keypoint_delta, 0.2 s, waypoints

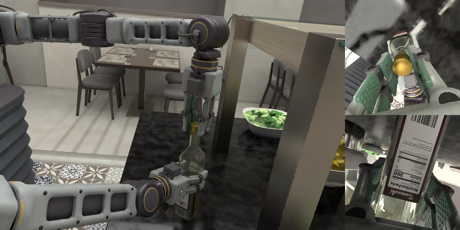R 87 452 640, 57 26 78, -81 0 59, 61. L 86 293 639, 0 100 0, 84 0 -54, 29. Camera 1451, 3 39 92, 100 -8 0

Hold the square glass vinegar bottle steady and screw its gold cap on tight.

R500500499492499506508499495 L500502500483501495519501506
